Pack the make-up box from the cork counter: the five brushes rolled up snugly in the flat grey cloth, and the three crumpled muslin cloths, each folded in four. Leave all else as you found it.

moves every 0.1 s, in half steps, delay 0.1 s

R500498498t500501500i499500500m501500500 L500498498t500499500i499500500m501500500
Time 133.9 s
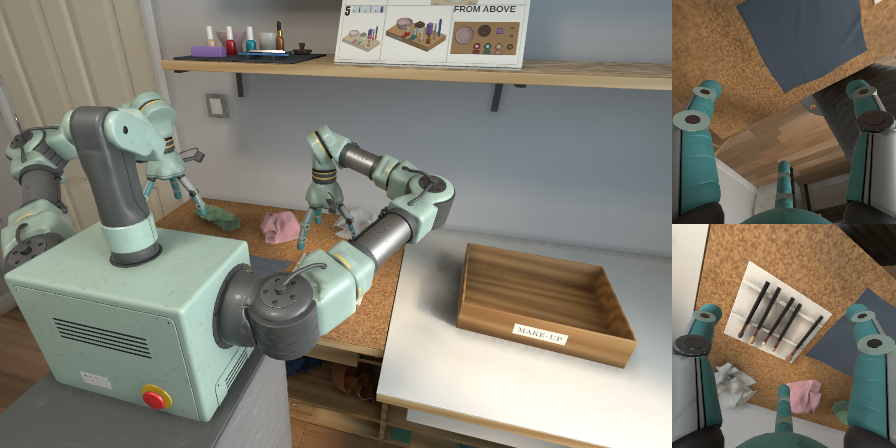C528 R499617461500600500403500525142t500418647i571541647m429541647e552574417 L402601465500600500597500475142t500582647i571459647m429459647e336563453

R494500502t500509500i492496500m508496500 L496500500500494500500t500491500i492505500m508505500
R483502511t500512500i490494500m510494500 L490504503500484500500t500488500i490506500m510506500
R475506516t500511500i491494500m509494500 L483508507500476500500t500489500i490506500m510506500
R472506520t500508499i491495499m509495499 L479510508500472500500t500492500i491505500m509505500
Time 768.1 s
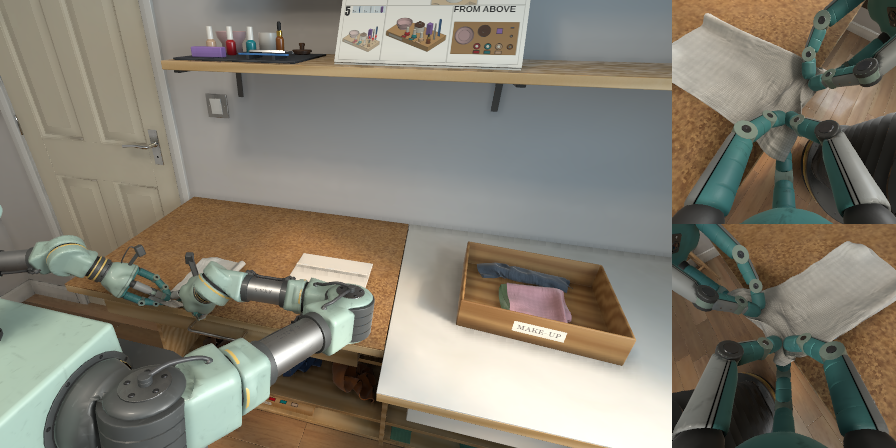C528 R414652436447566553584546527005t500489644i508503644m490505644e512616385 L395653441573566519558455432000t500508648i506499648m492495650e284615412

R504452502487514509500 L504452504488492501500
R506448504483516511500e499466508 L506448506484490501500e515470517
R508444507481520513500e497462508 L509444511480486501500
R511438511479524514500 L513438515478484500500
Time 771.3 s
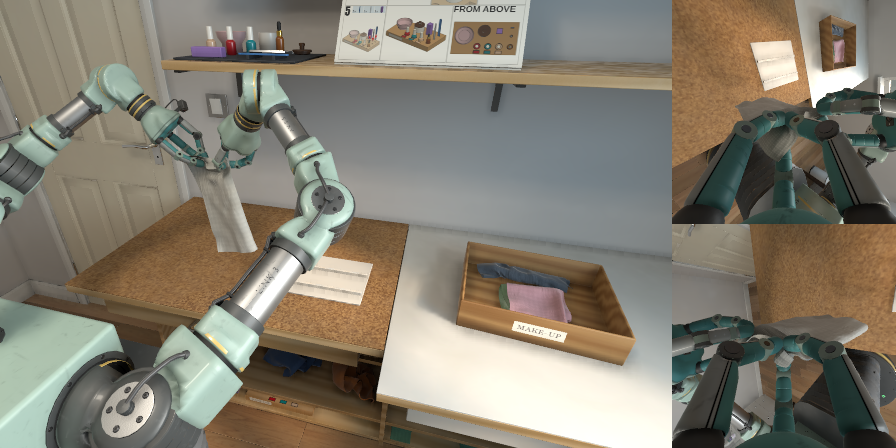C528 R441570461450575543539564434003t500490643i508502644m491505643e501565387 L423570469569573501573432508000t500508648i506499648m492495650e337564430

hold
hold
hold
hold
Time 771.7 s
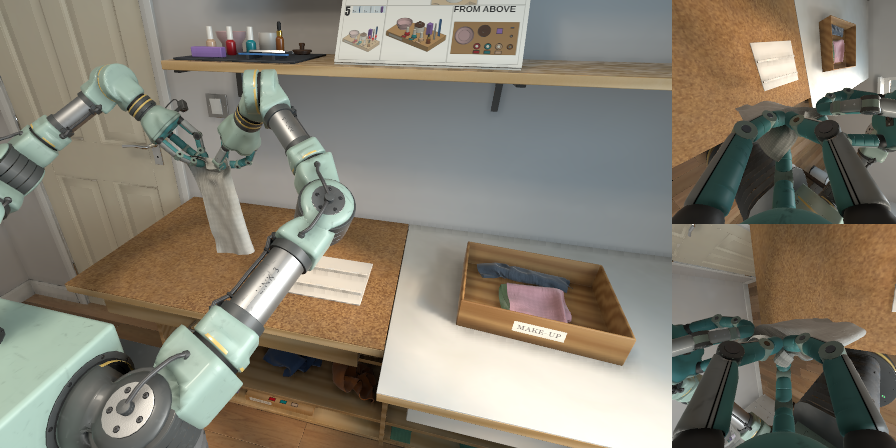C528 R441570461450575543539564434003t500490643i508502644m491505643e501565387 L423570469569573501572432508000t500508648i506499648m492495650e337564430

hold
hold
hold
hold
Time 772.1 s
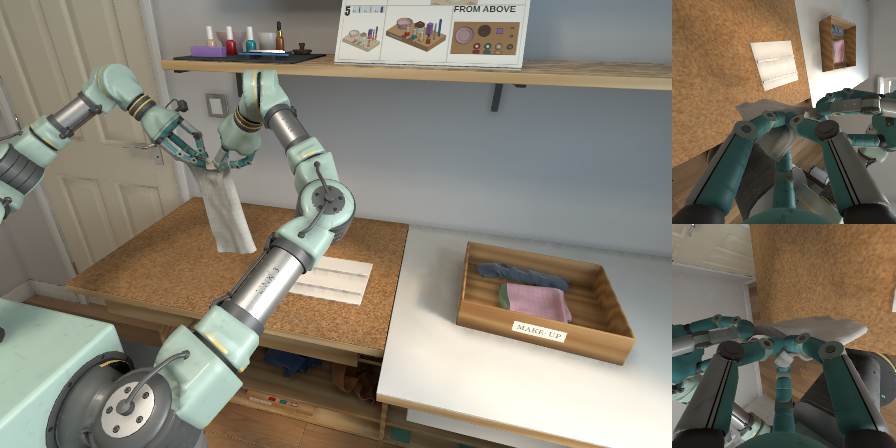C528 R441570461450575543539564434003t500490643i508502644m491505643e501565387 L423570469569573501572432508000t500508648i506499648m492495650e337564430

hold
hold
hold
hold
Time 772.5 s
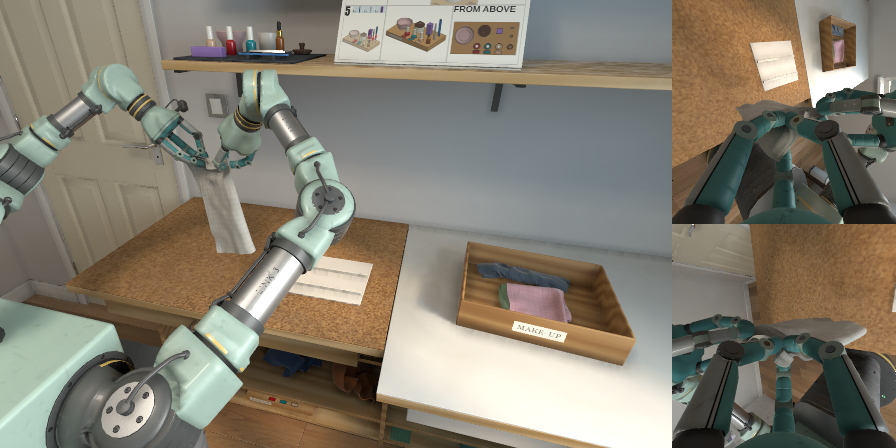C528 R441570461450575543539564434003t500490643i508502644m491505643e501565387 L423570469569573501572432508000t500508648i506499648m492495650e337564430

B500499500
B500495500
B501490500
B501483500
R506498496 L506498496500500502500 B501477500
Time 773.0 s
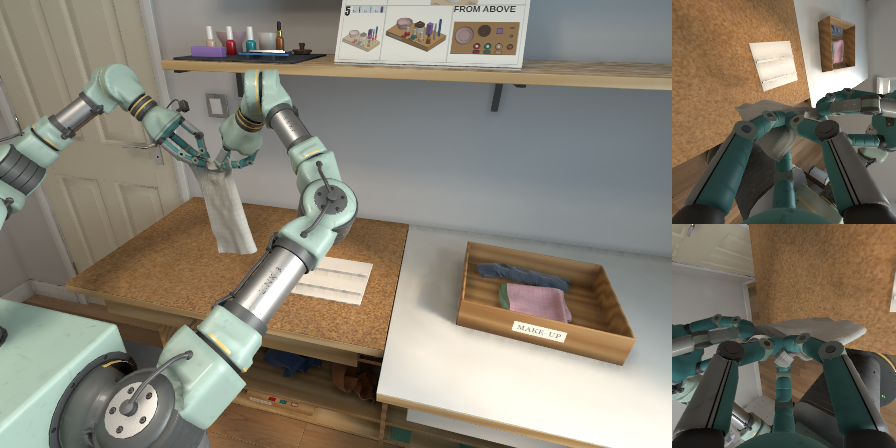C528 R443570461450575543539564434003t500490643i508502644m491505643e503565386 L425570469569573501572431508000t500508648i506499648m492495650e339564429

B501471499
R504498494500500500500 B502466499
R502498496 B502461499
B502456500
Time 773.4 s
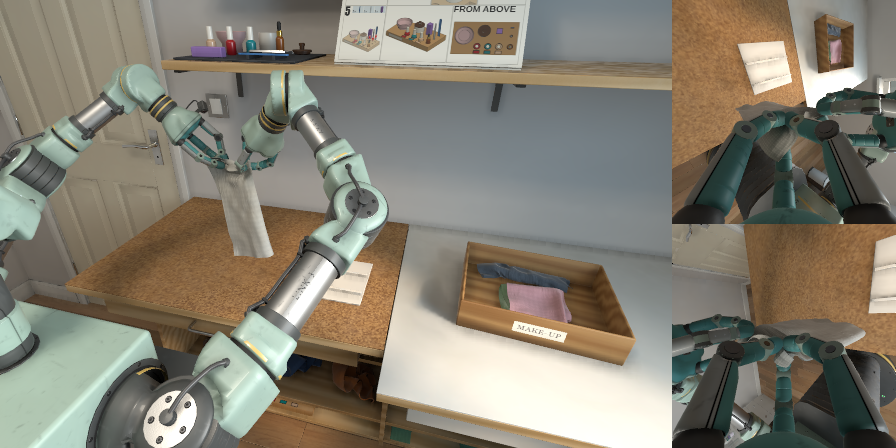C528 R456570458450575543539564434003t500490643i508502644m491505643e514565384 L438570466568573501573432508000t500508648i506499648m492495650e351564427

B502451500
B502446499
B503442499
B503438499
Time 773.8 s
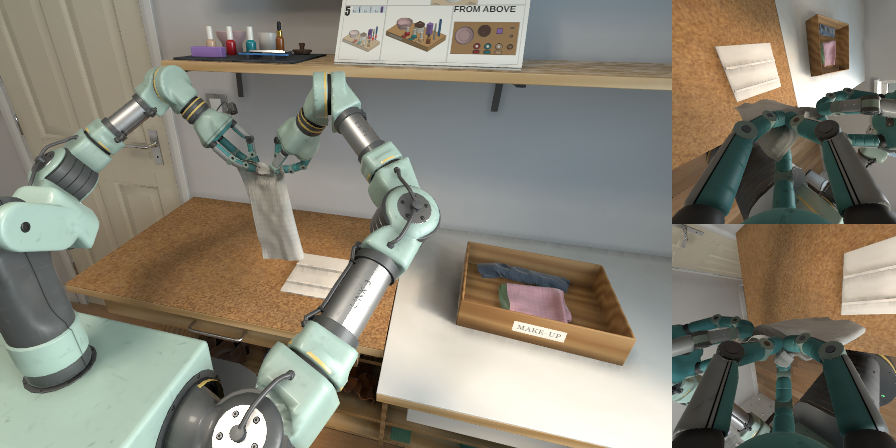C528 R480570453450575543539564434003t500490643i508502644m491505643e540565378 L462570461568573501573432508000t500508648i506499648m492495650e377564422

B503435499
B503432499
B503430499
B503427499
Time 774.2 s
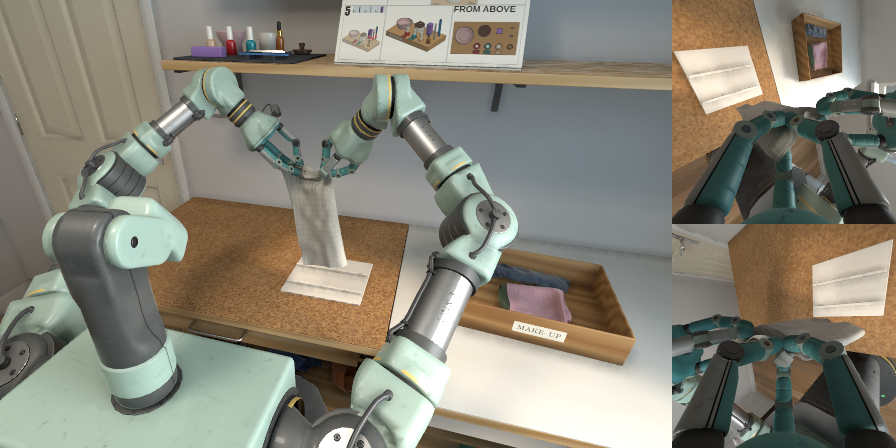C528 R508570446450575543539564433003t500490643i508502644m491505643e568565371 L490570455568573500573432508000t500508648i506499648m492495650e405564416

B503426499
B504424499
B504424499
B504423499
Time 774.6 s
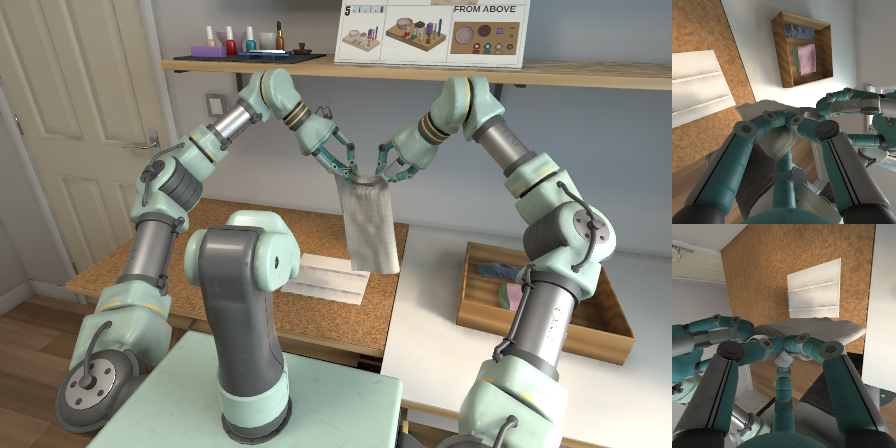C528 R540570439450575543539564433003t500490643i508502644m491505643e599565364 L522570448568573500573432508000t500508648i506499648m492495650e436564409

B503424499
B503425499
R498496496 B503426499
B504427499
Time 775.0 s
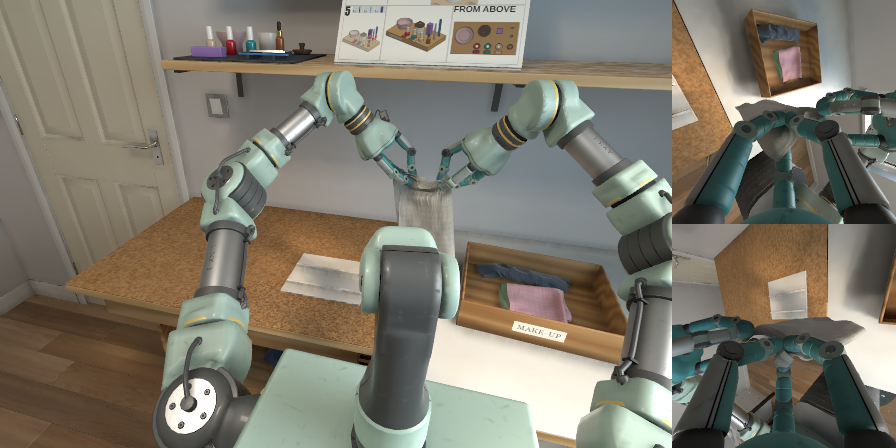C528 R571570432450575543539564433003t500490643i508502644m491505643e630565357 L553570440568573500573432508000t500508648i506499648m492495650e467564402

B504429499
B503432499
B503435499
B503439499
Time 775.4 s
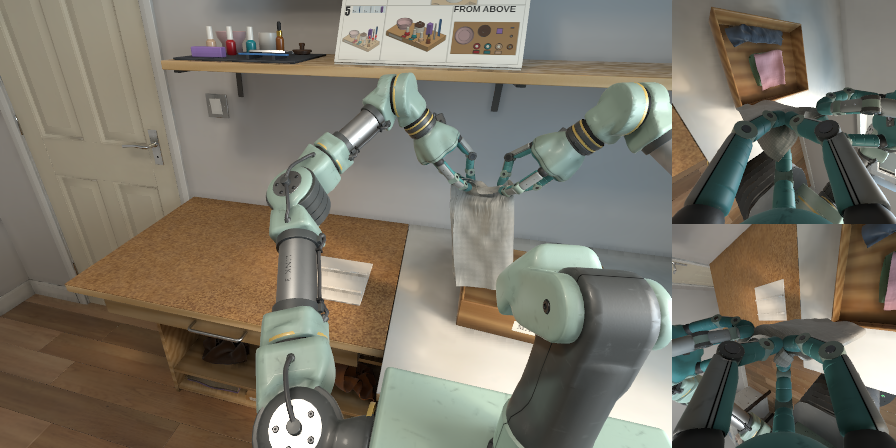C528 R597570427450575543538564433003t500490643i508502644m491505643e652565352 L579570435568573500573432508000t500508648i506499648m492495650e489564397

B503442499
B502446499
B502451500
B502456500
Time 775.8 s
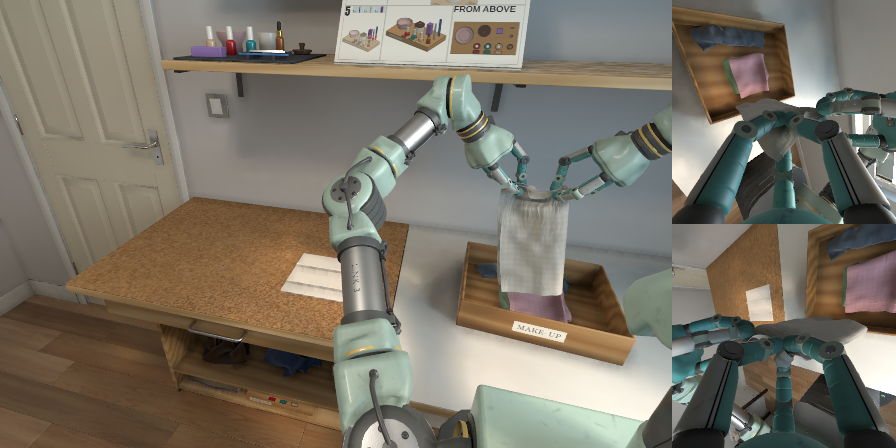C528 R621570421450575543538564433003t500490643i508502644m491505643e676565346 L603570429568573500573432507000t500508648i506499648m492495650e514564392

B502461499
B501467499
B501472500
B501477500
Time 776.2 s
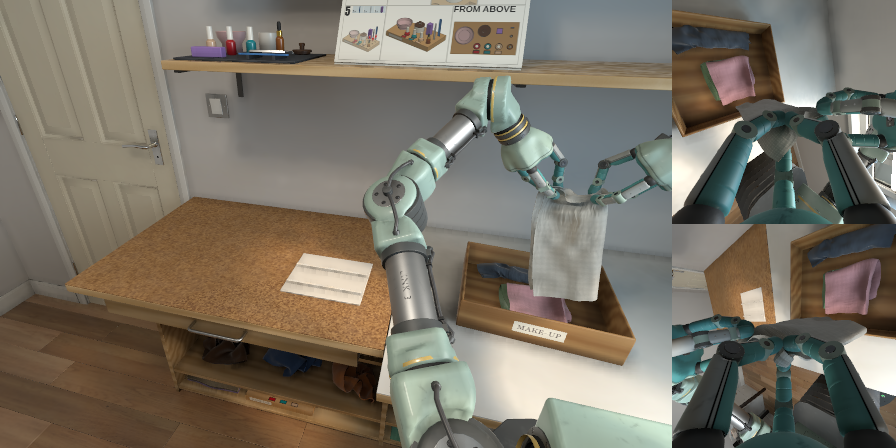C528 R637570417450575543538564433003t500490643i508502644m491505643e695565341 L620570425568573500573432507000t500508648i506499648m492495650e533564387

B501483500
B501490500
hold
hold
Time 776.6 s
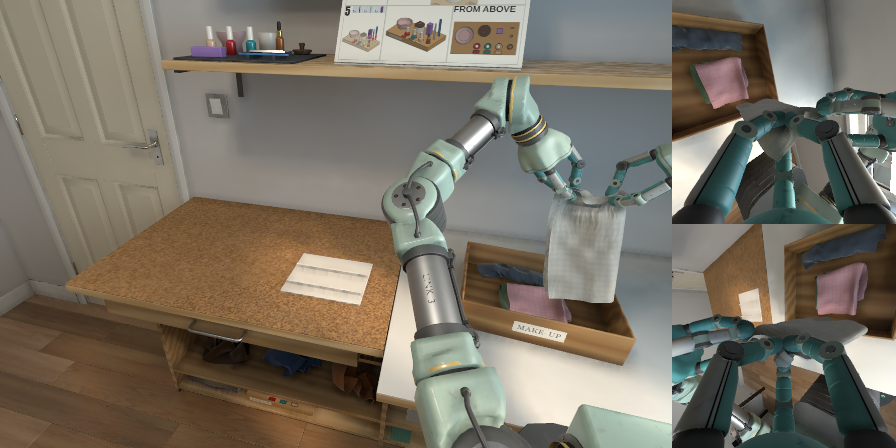C528 R643570416450575544538564433003t500490643i508502644m491505643e700565340 L625570424568573500573432507000t500508648i506499648m492495650e538564386

hold
hold
hold
hold
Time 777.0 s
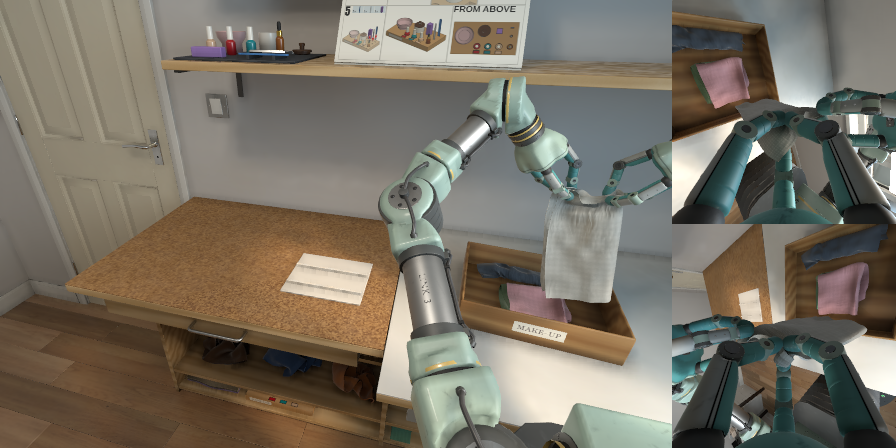C528 R641570416451575543538564433003t500490643i508502644m491505643e700565340 L624570424568573500573432507000t500508648i506499648m492495650e538564386

hold
hold
hold
hold
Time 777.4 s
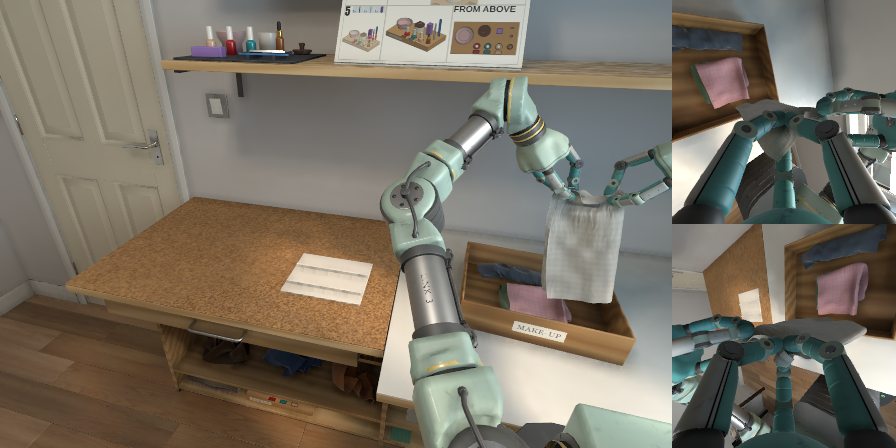C528 R642570416451575543538564433003t500490643i508502644m491505643e700565340 L624570424568573500573432507000t500508648i506499648m492495650e538564386

R500508502502498500500 L498506500502498502500
R499520508504496502500 L498516504504494504500
R499530514506494502500 L497524510504492506500
R499532516506494504500 L497526512504492506500
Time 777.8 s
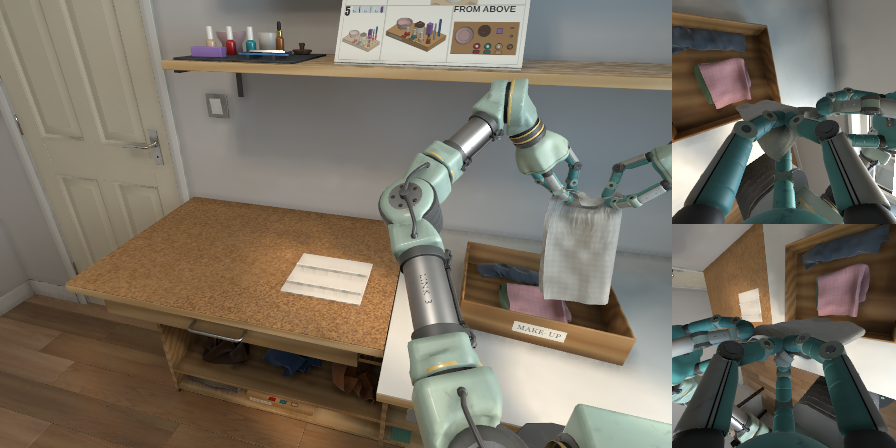C528 R642572417449574544539565434003t500490643i508502644m491505643e701567341 L624572425567574502574433508000t500508648i506499648m492495650e537565386

R499532516506494504500 L497524510504492506500
R499532516506494504500 L497524510504492506500
R497532514506494502500 L497522508504490506500
R497532514506494502500 L497524510504492506500
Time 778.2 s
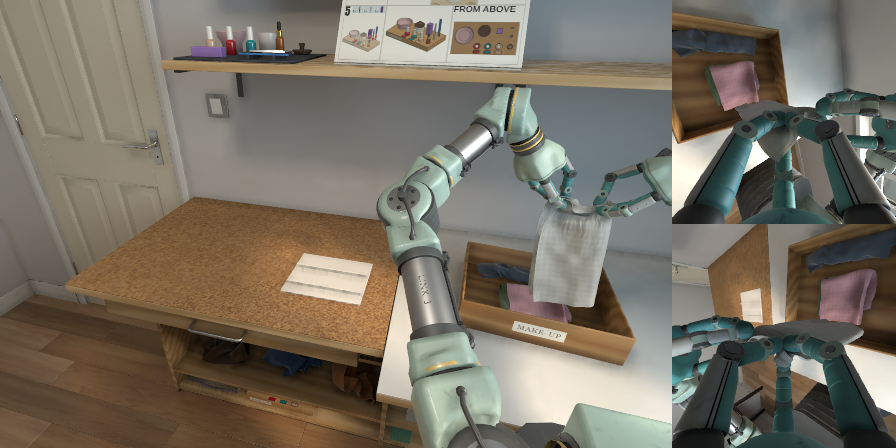C528 R641578420446572544539568438003t500490643i508502644m491505643e702572342 L623577428564577506576436510000t500508648i506499648m492495650e537566387

R497532514506494502500 L497524510504492506500
R499532516506494504500 L497524510506492506500
R499532516506494504500 L497524510506490506500
R499530514 L497522508504492506500
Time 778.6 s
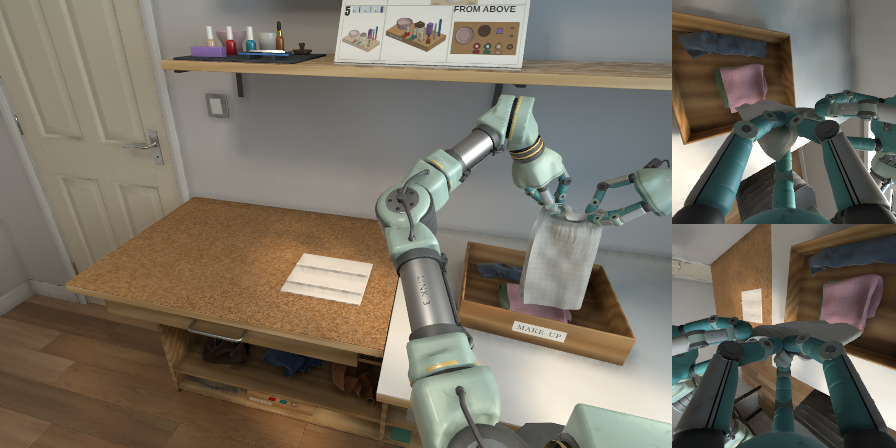C528 R641584423443569544540571442003t500490643i508502644m491505643e703578343 L623581430561579511578438513000t500508648i506499648m492495650e536567387

R497520508504498502500 L498516504
R498508502
hold
hold
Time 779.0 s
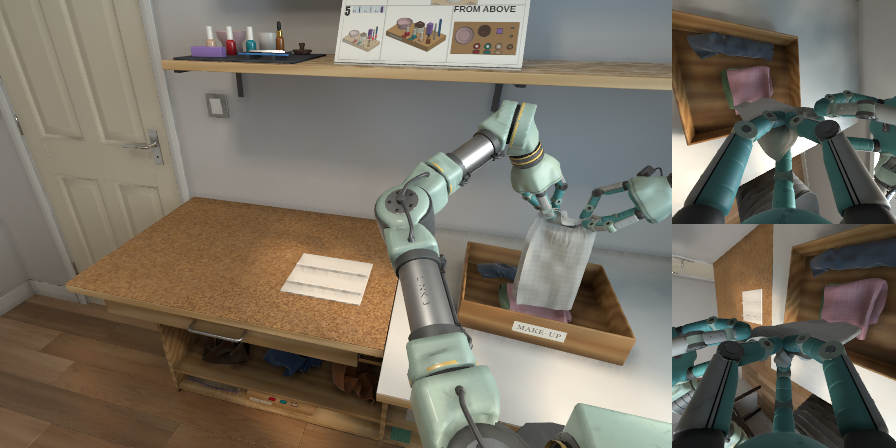C528 R641588425442567545540572444003t500490643i508502644m491505643e704582344 L623584431558580514579440514000t500508648i506499648m492495650e536568388

hold
hold
hold
hold
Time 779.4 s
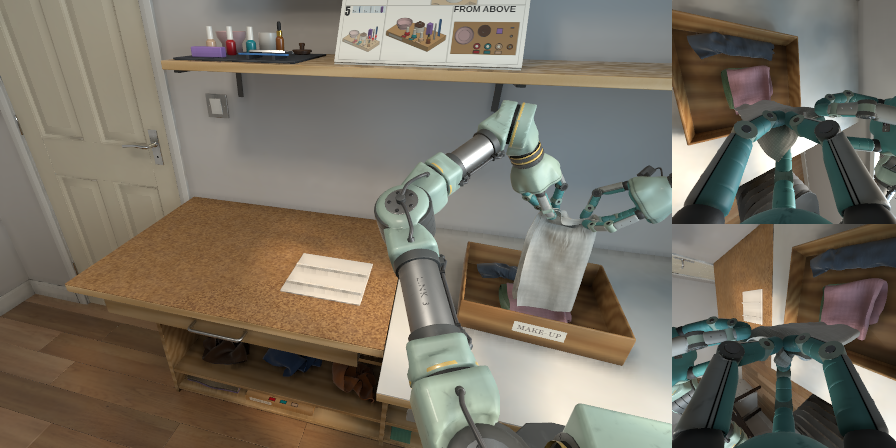C528 R641588425442567545540572444003t500490643i508502644m491505643e704582344 L623584431558580514579440514000t500508648i506499648m492495650e536568388

hold
hold
hold
hold
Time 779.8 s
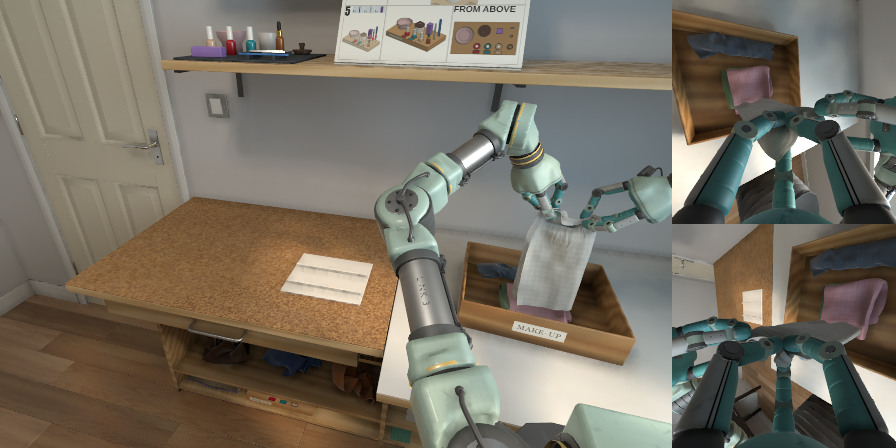C528 R641588425442567545540572444003t500490643i508502644m491505643e704582344 L623584431558580514579440514000t500508648i506499648m492495650e536568388

hold
hold
hold
hold
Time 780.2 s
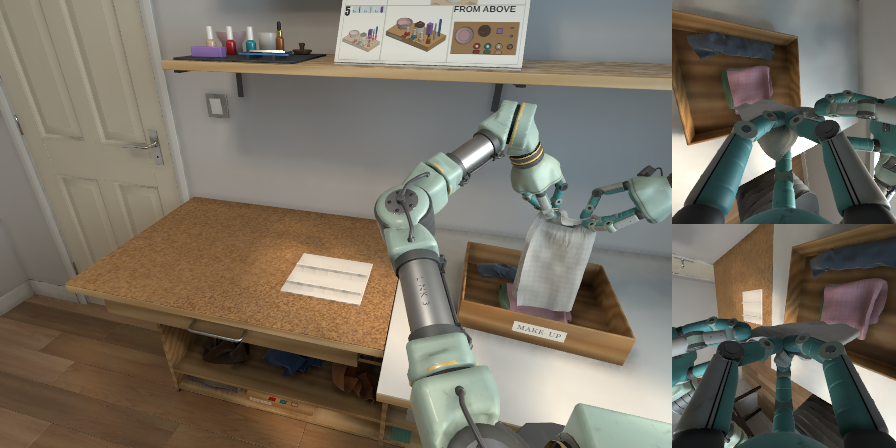C528 R641588425442567545540572444003t500490643i508502644m491505643e704582344 L623584431558580514579440514000t500508648i506499648m492495650e536568388

hold
R499506492 L499506492
R497516486 L497516486
R497522484 L495522484
R497522486 L497522486
R499520490 L499520492
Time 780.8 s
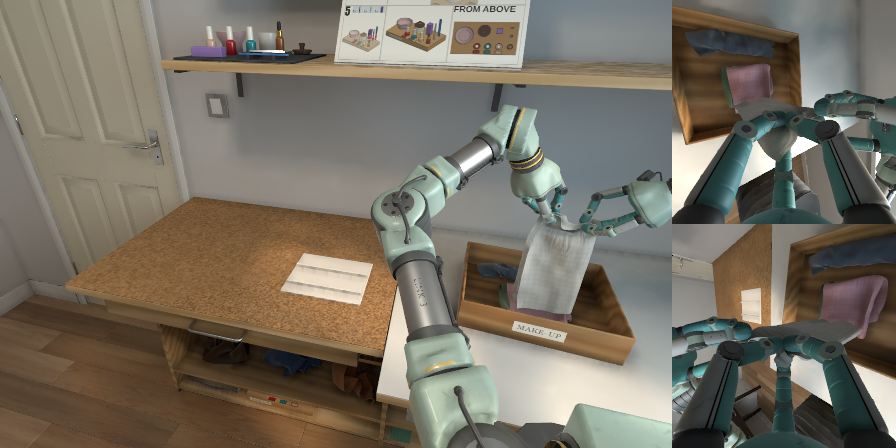C528 R641590424442567545540572444003t500490643i508502644m491505643e706585343 L622587430558580514579440514000t500508648i506499648m492495650e533570388

R500518494 L500520494
R502516498 L500516498
R504512504 L502512504
R505512510 L503510510
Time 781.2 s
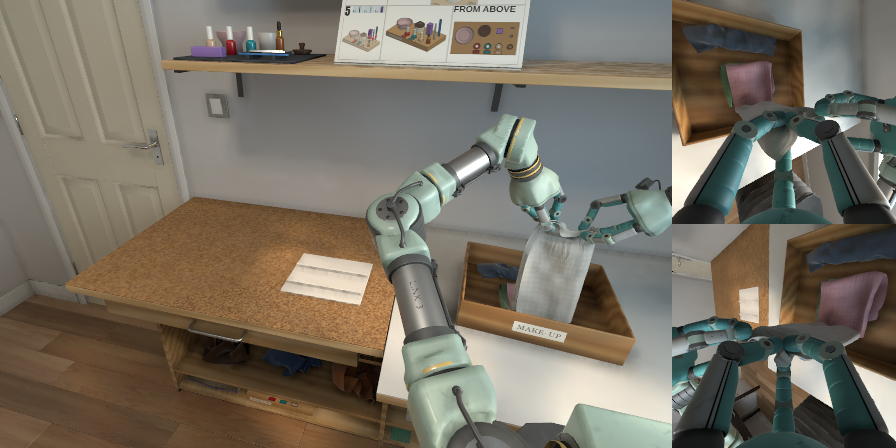C528 R641594423442567545540572444003t500490643i508502644m491505643e707587343 L622591429558580514579440514000t500508648i506499648m492495650e532573389

R505510516 L505510516
R506512521 L508512521
R508512523 L508512523
R510516525502500498500 L510516525502498500500
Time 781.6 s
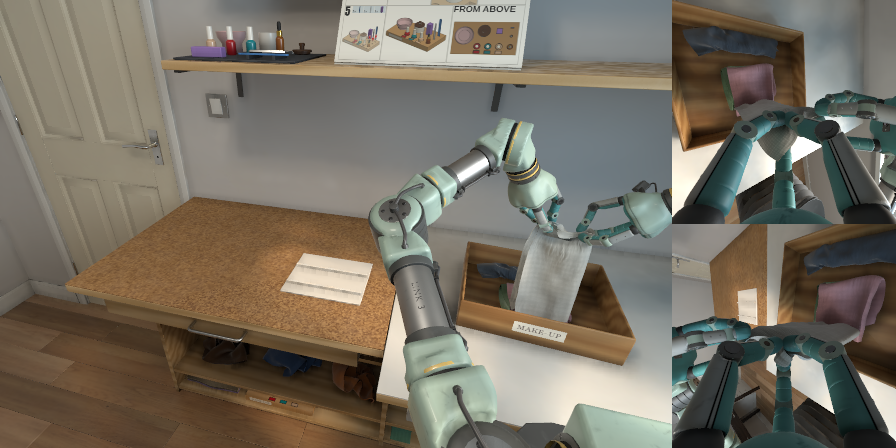C528 R642596426442568545540572444003t500490643i508502644m491505643e706588344 L624593432558580514579440514000t500508648i506499648m492495650e535574390

R510518527 L510518527504498500500
R512524531504502498500 L512524531506498500500
R513528535504502498500 L513528535506498498500
R513530537504502498500 L513530537506498498500
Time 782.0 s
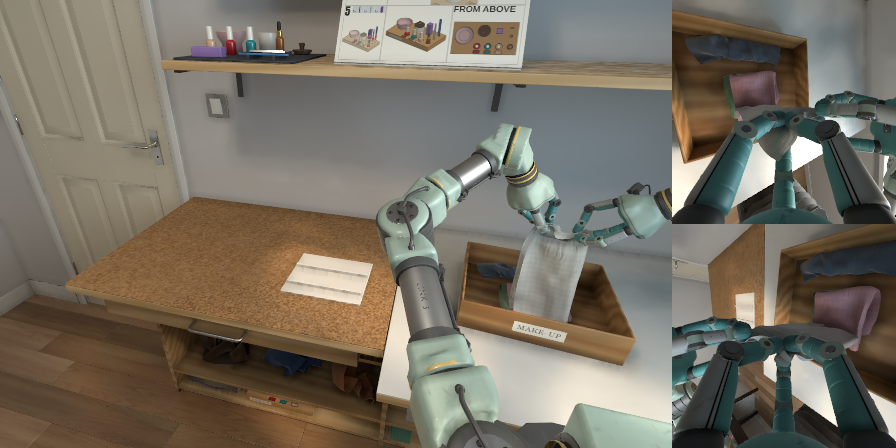C528 R644600431442567546541573444003t500490643i508502644m491505643e704589346 L625596437558580515579440514000t500508648i506499648m492495650e537575390

R513530539504502498500 L513530537506498498500
R513528537504502496500 L513528537506498498500
R514526533506504496500 L514528533508498499500
R512524533506504496500 L512524533508496499500
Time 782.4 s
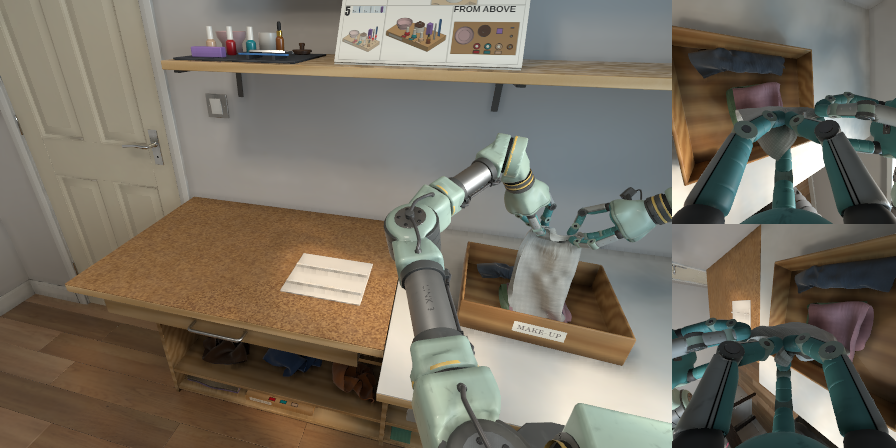C528 R646606439444567548541573446003t500490643i508502644m491505643e701593349 L628603445559579519578439512000t500508648i506499648m492495650e542580392

R512524531506504496500 L512522533508496499500
R512524533506502496500 L512524531508496499500
R512524531506502496500 L512524531508498499500
R512524531506504496500 L512526531508498499500
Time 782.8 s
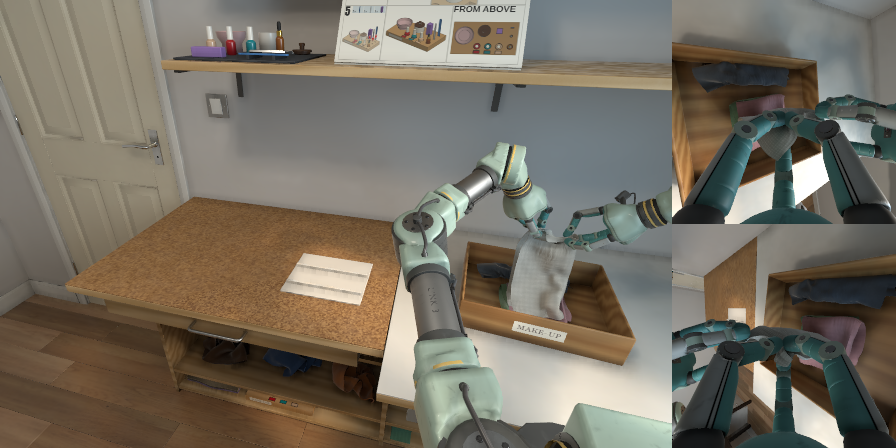C528 R648610445446566551541574448003t500491643i508502644m491505643e699594350 L630607451559577523577438511000t500508648i506499648m492495650e544582392

R510522527506504496500 L510524529508498499500
R507516519 L507516517506498498500
L502506506
hold
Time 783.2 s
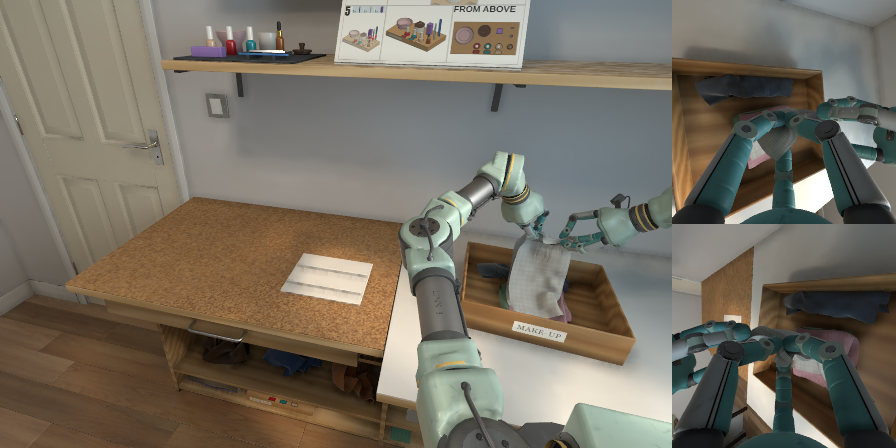C528 R651615450448566554542575449003t500490643i508502644m491505643e696596352 L632611456559576527577437509000t500508648i506499648m492495650e547585393

hold
hold
R500498496
hold
R502504502502500500500 L502504504
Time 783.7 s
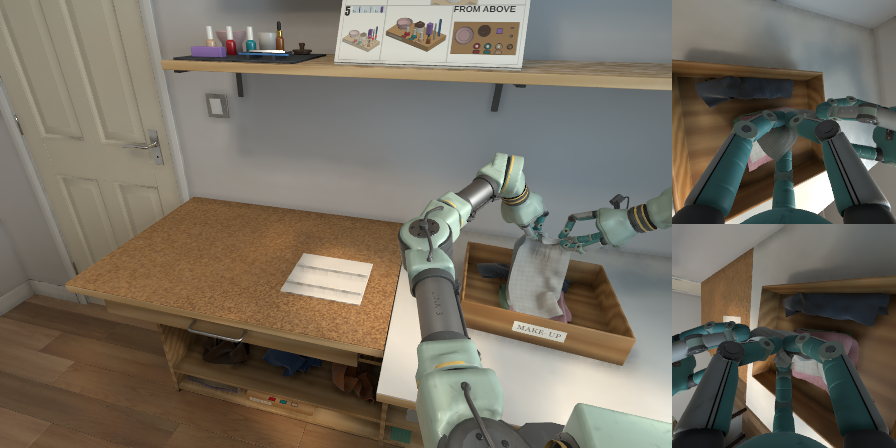C528 R651615451448566555542575449003t500491643i508502644m491505643e696596352 L632612456559576528577436509000t500508648i506499648m492495650e547585393

R505516514504502498500 L505516514502500500500
R508528525504502498500 L510528525504498498500
R512534531506502498500 L512534529506498498500
R510534527506502498500 L510534527506498498500
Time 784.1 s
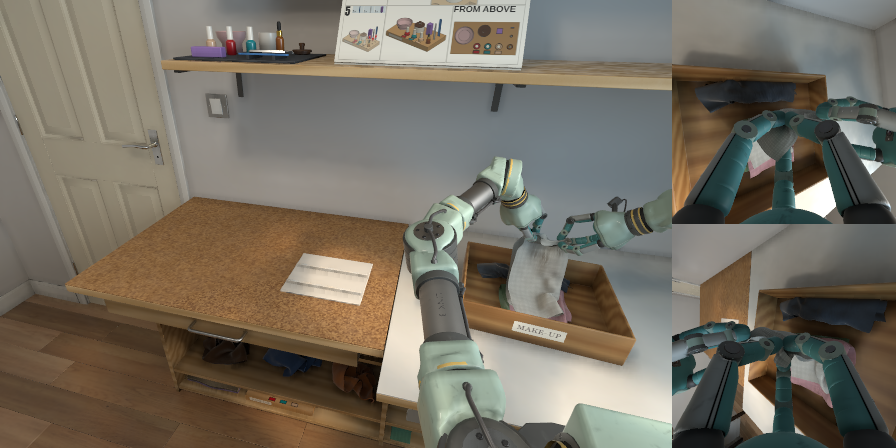C528 R652618454449565556542576450003t500490643i508502644m491505643e695598353 L634615460559575529576436509000t500508648i506499648m492495650e550587393

R506534521506504496500 L506532521506498498500
R505528510 L505530510506498498500
R502526502 L502524502
R498522494502502498500 L498522496
